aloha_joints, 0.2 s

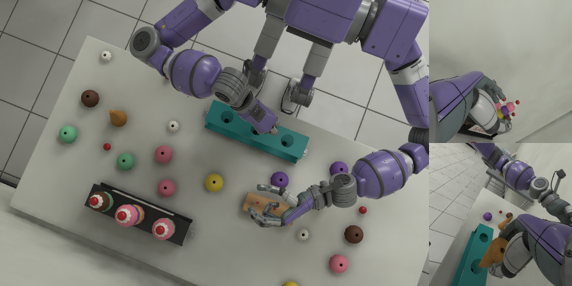R joints 88 40 -50 134 78 -83 8, 369 -21 960, 0 0 -100, 26 97 0, 44, tips 16 16 124, 24 74 125, 6 75 125, -10 43 56. L joints 84 51 -56 105 110 -12 51, 583 42 1072, 0 -100 0, -100 0 0, 44, tips 15 -17 124, 24 -76 125, 7 -76 125, -10 -41 66. Torso joints 373. Base. Camera 637 -48 2256, -12 -5 -99, -37 93 0
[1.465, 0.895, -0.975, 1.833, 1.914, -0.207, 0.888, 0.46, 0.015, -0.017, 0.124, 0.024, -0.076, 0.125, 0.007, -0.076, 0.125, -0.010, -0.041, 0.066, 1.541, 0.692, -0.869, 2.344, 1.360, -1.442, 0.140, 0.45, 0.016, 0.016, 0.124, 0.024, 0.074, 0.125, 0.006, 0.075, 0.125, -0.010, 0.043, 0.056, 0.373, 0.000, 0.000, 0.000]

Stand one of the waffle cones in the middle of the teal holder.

[1.465, 0.895, -0.975, 1.833, 1.913, -0.207, 0.887, 0.46, 0.015, -0.017, 0.124, 0.024, -0.076, 0.125, 0.007, -0.076, 0.125, -0.010, -0.041, 0.066, 1.537, 0.693, -0.872, 2.343, 1.357, -1.440, 0.139, 0.30, 0.016, 0.027, 0.123, 0.023, 0.068, 0.124, 0.006, 0.068, 0.124, -0.010, 0.043, 0.056, 0.373, 0.000, 0.000, 0.000]
